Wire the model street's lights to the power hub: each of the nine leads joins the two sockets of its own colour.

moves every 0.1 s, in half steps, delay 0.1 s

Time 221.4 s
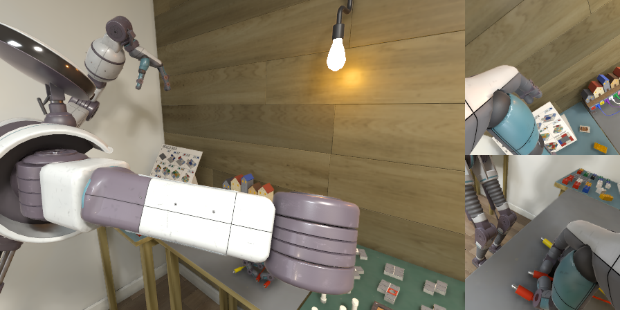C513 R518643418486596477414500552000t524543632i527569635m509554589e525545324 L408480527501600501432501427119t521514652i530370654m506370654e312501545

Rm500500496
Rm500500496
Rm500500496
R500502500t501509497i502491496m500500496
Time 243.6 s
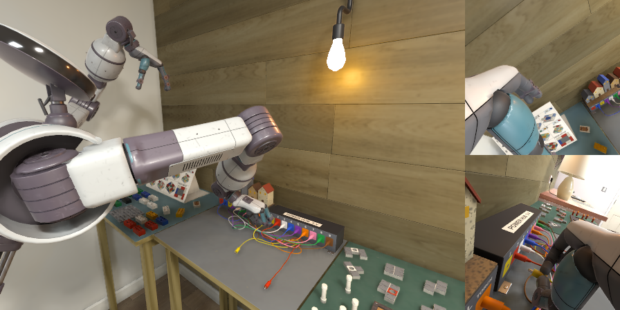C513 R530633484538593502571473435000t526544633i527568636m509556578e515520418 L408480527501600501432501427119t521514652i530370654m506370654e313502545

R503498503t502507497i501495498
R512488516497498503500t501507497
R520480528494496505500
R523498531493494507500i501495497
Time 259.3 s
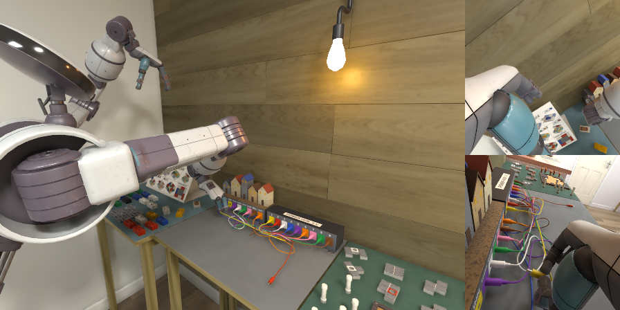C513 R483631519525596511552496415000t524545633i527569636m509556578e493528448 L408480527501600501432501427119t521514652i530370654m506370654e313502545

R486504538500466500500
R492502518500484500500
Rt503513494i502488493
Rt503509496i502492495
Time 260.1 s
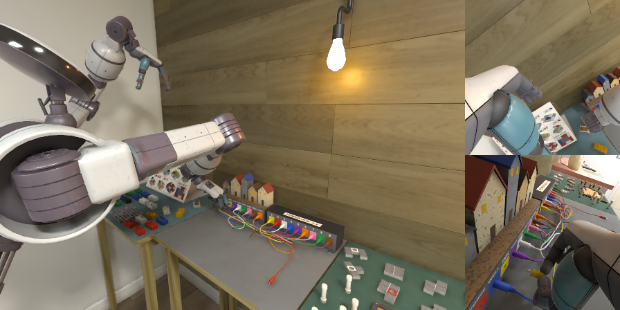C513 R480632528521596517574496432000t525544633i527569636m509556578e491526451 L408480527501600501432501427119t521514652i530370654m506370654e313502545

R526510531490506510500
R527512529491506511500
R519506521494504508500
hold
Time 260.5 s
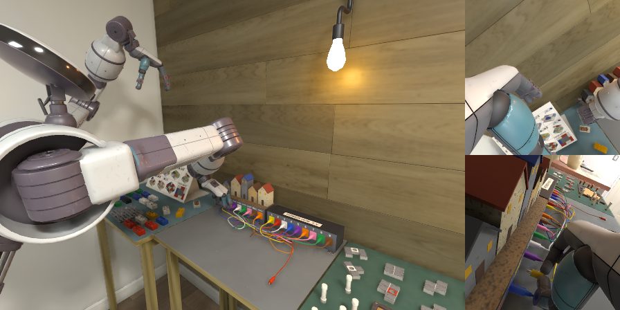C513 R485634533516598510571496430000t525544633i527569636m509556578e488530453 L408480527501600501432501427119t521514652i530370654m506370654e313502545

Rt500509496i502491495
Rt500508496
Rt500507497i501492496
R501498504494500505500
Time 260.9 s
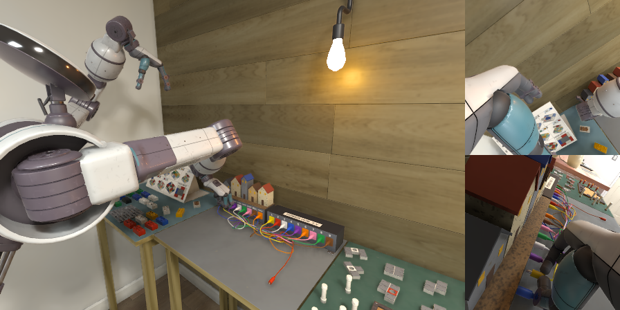C513 R486634534514599509571496430000t524545633i528569636m509556578e488531453 L408480527501600501432501427119t521514652i530370654m506370654e313502545

R503496506488500511500
R504496507
R504498507496500504500
R505498506
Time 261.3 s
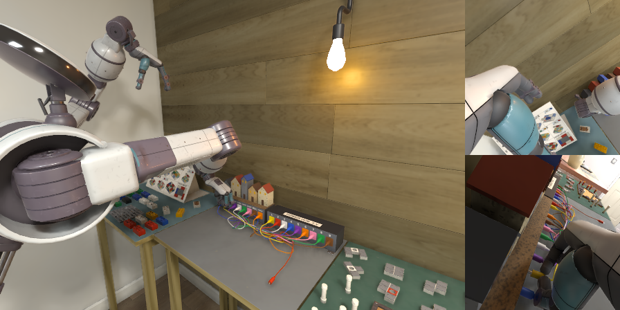C513 R486634534510599504571496430000t524544633i527569636m509556578e487532454 L408480527501600501432501427119t521514652i530370654m506370654e313502545

R505500506
R504500504
R503500506t502509496i502491495
Rt502510495i502489494
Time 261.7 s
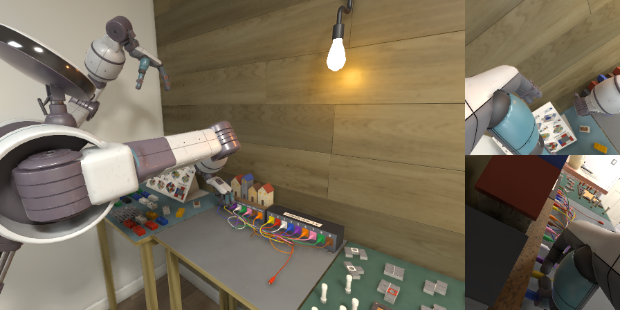C513 R487634535509600503571496430000t523545633i527569636m509556578e487533454 L408480527501600501432501427119t521514652i530370654m506370654e313502545

Rt503512495i503488493
Rt503513494i503487492
Rt503514493i503485491
Rt502514492
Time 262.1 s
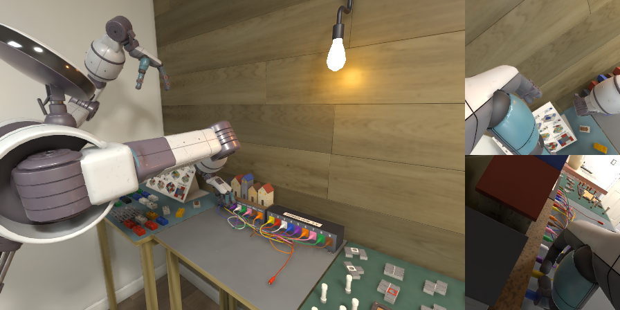C513 R487633535509600503571496430000t524545633i529569637m509556578e487533454 L408480527501600501432501427119t521514652i530370654m506370654e313502545

R504504504501500499500
R505502506504500496500
R507502507507500493500
R508504509509500492500
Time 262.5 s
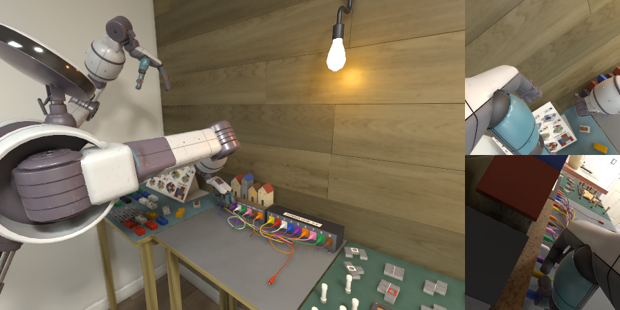C513 R487634536510599505571496430000t524546633i527569637m509556578e487533455 L408480527501600501432501427119t521514652i530370654m506370654e313502545

R510504510510500490500
R511504512509500492500
R511506512507500493500
hold
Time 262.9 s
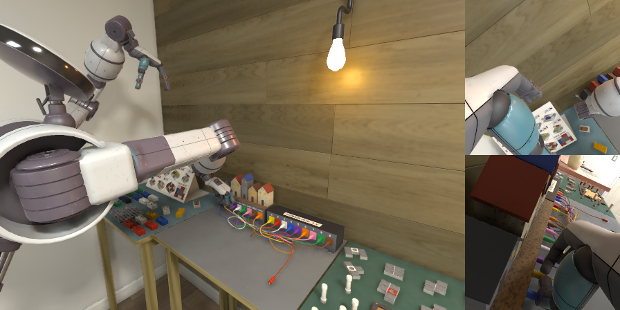C513 R488634537517598511571495429000t522546633i527570637m509556578e487532454 L408480526501600501432501427119t521514652i530370654m506370654e313502545

hold
hold
hold
hold
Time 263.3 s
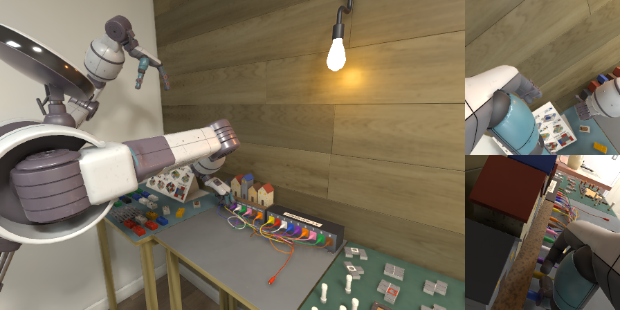C513 R488634537518598512571495429000t521546633i527570637m509556578e487532454 L408480526501600501432501427119t521514652i530370654m506370654e313502545

R508506509
Rt504511494i503487492
R504504504t501504498i501495497
R501502501t500499500i499500500
R500502500i499501500
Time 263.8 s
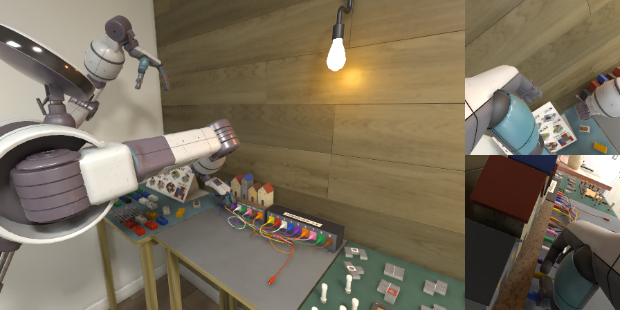C513 R488634537518598512571496429000t522546633i528570637m509556578e487532454 L408480526501600501432501427119t521514652i530370654m506370654e313502545

Rt500499500i500501500
R497502497503498497500t500498500i500501500
R495504494507496493500i500502500
R492506491510496490500t500498500
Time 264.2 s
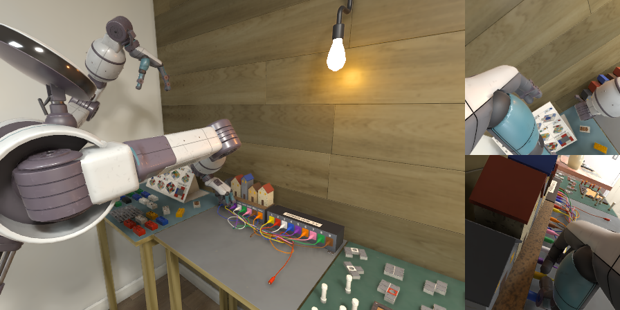C513 R488634537519597513571496430000t521545633i527571637m509556578e487531454 L408480527501600501432501427119t521514652i530370654m506370654e313502545

R490508490512496489500
R491510487512496486500t500501500
R492508488513496488500e509500492
R495504494507496493500e509504492
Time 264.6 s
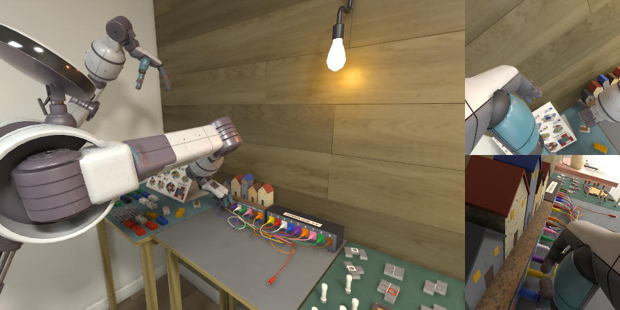C513 R487635535526594521573495432000t521544633i527573637m509556578e488529453 L408480527501600501432501427119t521514652i530370654m506370654e313502545

Rt500501500
R500502500500500500500
Ri499500499
Rt503501500i500497498m500499514
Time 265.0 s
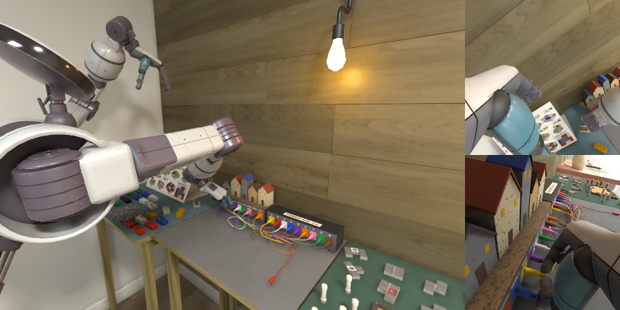C513 R486635534529592525574495433000t521545633i527573637m509556578e489530452 L408480527501600501432501427119t521514652i530370654m506370654e312502545

Rt503504501i501493499m500499515
Ri501494499
Rt501504500i500500499
Rt501501499i501498499
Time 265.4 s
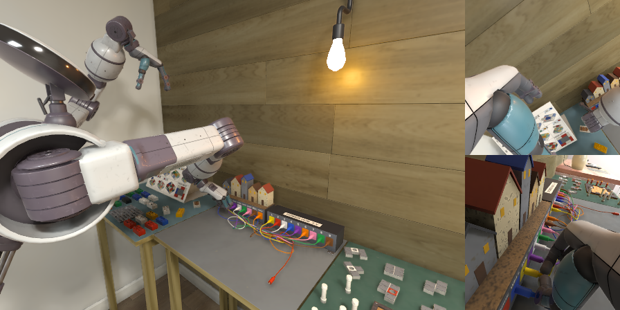C513 R486635534529593525574495433000t524547634i527569636m509554593e489530452 L408480527501600501432501427119t521514652i530370654m506370654e312502545

Rt501503498i501495498m500500498
R501500501m500500497
R504500504m500500496
R507500507
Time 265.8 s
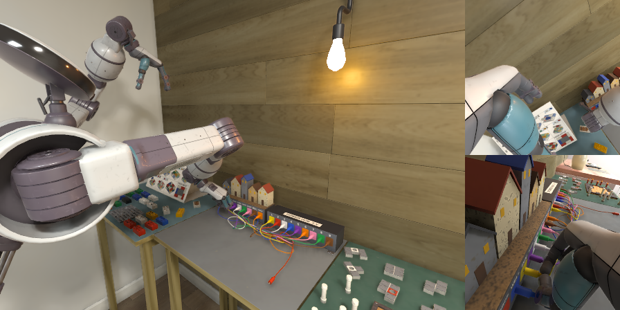C513 R486635534528593525574495433000t524548633i528567635m509555591e489530452 L408480527501600501432501427119t521514652i530370654m506370654e312502545

R507500510
R508500512t501504498m500500499
Ri501495498m500500498
hold
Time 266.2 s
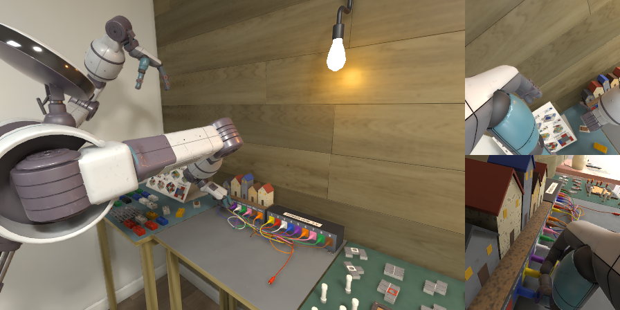C513 R486635535529593525574495433000t523548633i527568635m509555588e489530452 L408480526501600501432501427119t521514652i530370654m506370654e312502545

Rt501505497i501494497m500500498
hold
Rt501506497i501493496m500500498
R504500504t502503498i501496498m500499500
R501500501t501498499i500503499m500500503
R501500501t501493501i499507500m500500503
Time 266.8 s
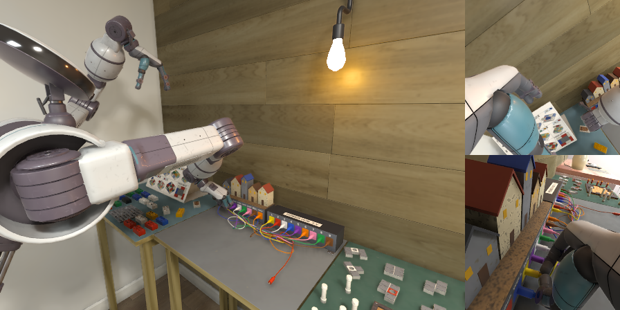C513 R486635535529592525574496433000t524548633i527568635m509554586e489530452 L408480527501600501432501427119t521514652i530370654m506370654e312502545

R500498500t500492501i499508500m500500503
R499494499i499507501m500500505
R496492496t500495500i500503500
R495494494t500499500
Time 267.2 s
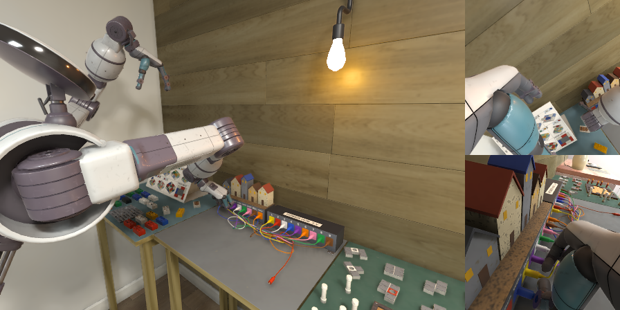C513 R486634535528593525574496433004t524541633i526576635m509554592e489530452 L408480527501600501432501427119t521514652i530370654m506370654e312502545

R496496493i500499500
Rt500501500
R499498499
hold
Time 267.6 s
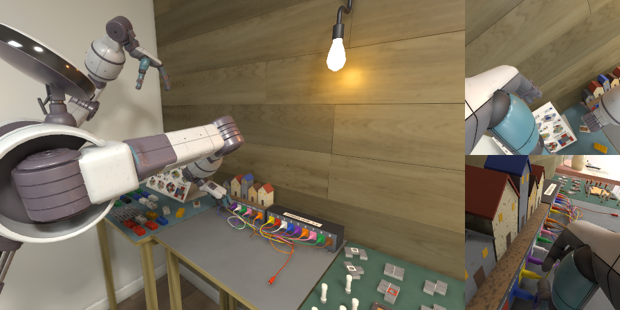C513 R486633534528593525574496433004t524540633i527576635m509554593e490529451 L408480527501600501432501427119t521514652i530370654m506370654e312502545

hold
R496496496t500499500i500502500
R492490488t500498500
R490486477
R493484463500504500500
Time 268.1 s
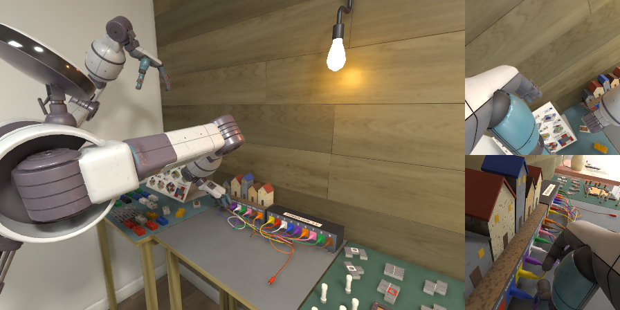C513 R484632532529592525574496433006t524539633i527577635m509554593e490528451 L408480527501600501432501427119t521514652i530370654m506370654e312502545

R506488442500522500500
R521494423499544501500
R534500411498564504500
R545504404498580504500
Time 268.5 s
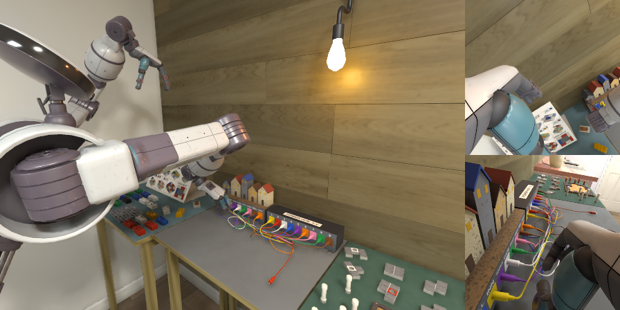C513 R486629519533592519559496419007t524538633i527578635m509554593e495526447 L408480527501600501432501427119t521514652i530370654m506370654e312502545

R549506403498586504500
R549504403500588506500e549522447
R550504401500588506500e547494439
R552500400501588504500e551492431
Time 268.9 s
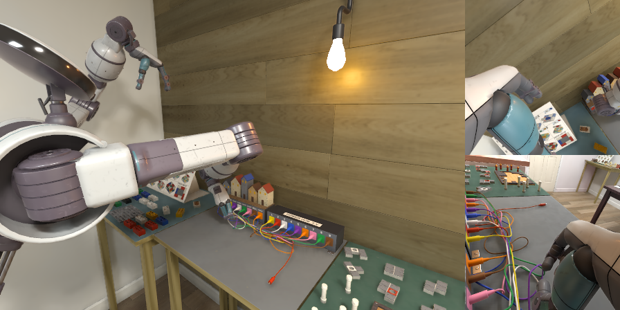C513 R496630498535594499503498400007t524538633i527578635m509554593e505532437 L408480527501600500432501427119t521514652i530370654m506370654e312502545

R552500400501588504500e560504412
R552502400501588504500e565516396
R555504400503588506500e565518382
R556502399503588506500e561514369
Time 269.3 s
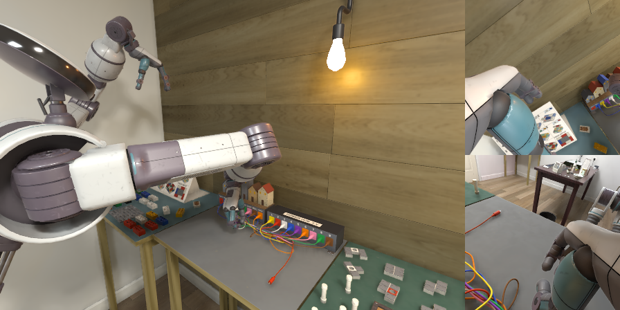C513 R507630475526594479439499421007t524538633i527578635m509554593e519532413 L408480527501600501432501427119t521514652i530370654m506370654e313502545

R553502399503588506500e558524354
R552502400503586503500
R553504399504586502500
R556504396504586502500
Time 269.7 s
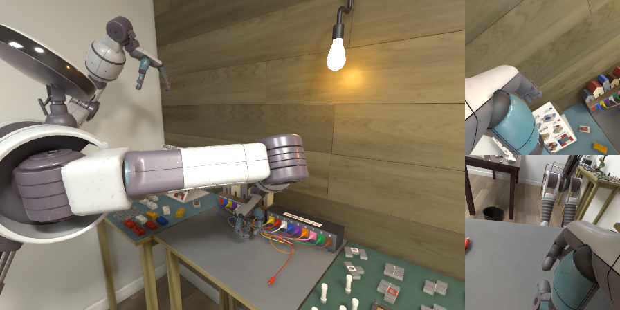C513 R516631457511595471407499462007t524538633i527578635m509554593e528535391 L408480527501600500432501427119t521514652i530370654m506370654e313502545

R556508393504588502500
R553508393503588500500
R552510397503584500500e489504327
R547510404503578500500e480502344
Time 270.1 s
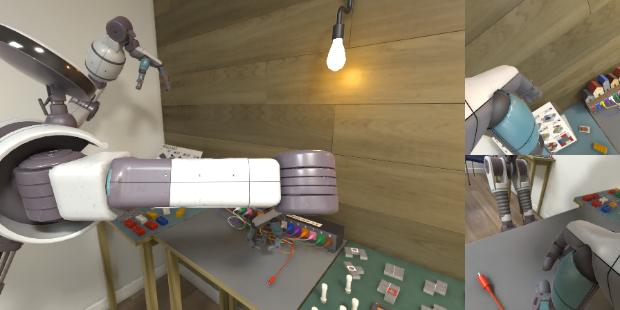C513 R525632435494596472403500522007t524538633i527578635m509554593e531537356 L408480527501600500432501427119t521514652i530370654m506370654e313502545

R540510422503562500500
R528508439503544500500
R517504468501524499500
hold
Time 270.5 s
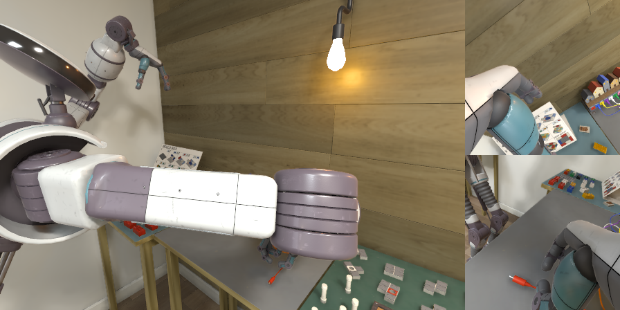C513 R533634420484596479420499560007t524538633i527578635m509554593e526538326 L408480527501600501432501427119t521514652i530370654m506370654e313502545

hold
R501500501500500500500
R499500499
R493506490
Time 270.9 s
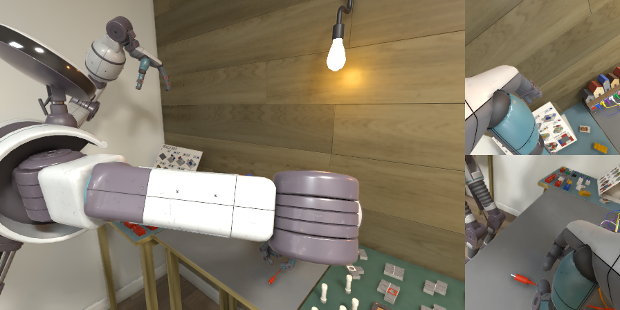C513 R533634420484596479420500560007t524538633i527578635m509554593e526538326 L408480527501600500432501427119t521514652i530370654m506370654e313502545

R487514480
R483526475499502501500
R481532474
R485534481
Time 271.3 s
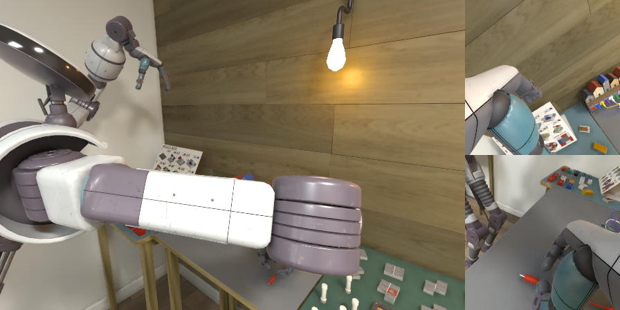C513 R529639416483596478421500561007t524538633i527578635m509554593e525540323 L408480527501600501432501427119t521514652i530370654m506370654e313502545

R493528490
R497520497
R499512499
R500506500
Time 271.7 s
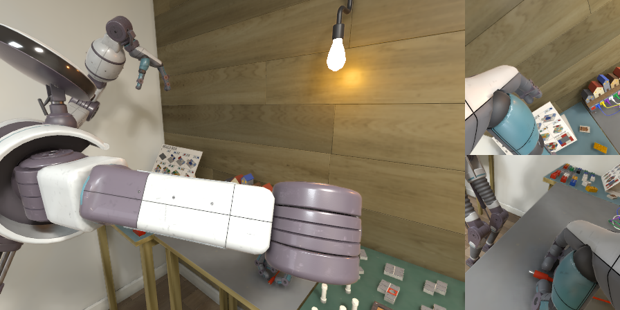C513 R528643414483596478421500561007t524539633i527578635m509554593e525541322 L408480527501600501432501427119t521514652i530370654m506370654e313502545

hold
Ri499501500
hold
Rt500501501i500499500
Rt500504501i501496500
hold
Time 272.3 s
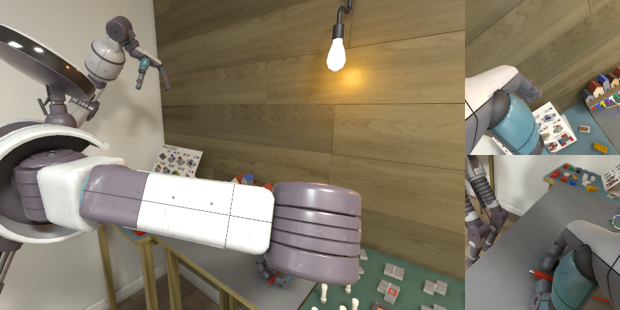C513 R528643414483596478421500561006t524539632i526577635m509554593e525541322 L408480527501600501432501427119t521514652i530370654m506370654e313502545

Ri501495501
Rt499502501i500496501
Rt499502501i500495500
Rt499503501i500495500
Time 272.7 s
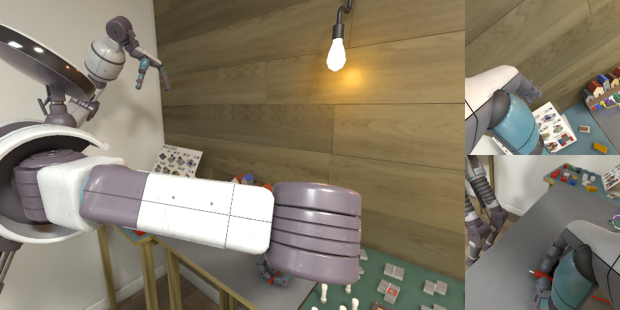C513 R528643414483596478421500561000t524542633i527572636m509554593e525541322 L408480527501600501432501427119t521514652i530370654m506370654e313502545

Rt500500499i500498499m500500499
Rt501503498i501497497m500500496
Rt501505497i501495496
Rm500500496
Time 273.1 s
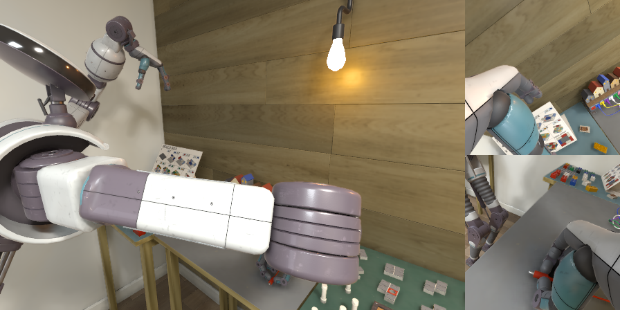C513 R528643414483596478421500561000t525543632i527569635m509554591e525541322 L408480527501600501432501427119t521514652i530370654m506370654e313502545

Rt500506498i501495498m500500496
Rm500500496
Rm500500496
Ri501494498m500500496
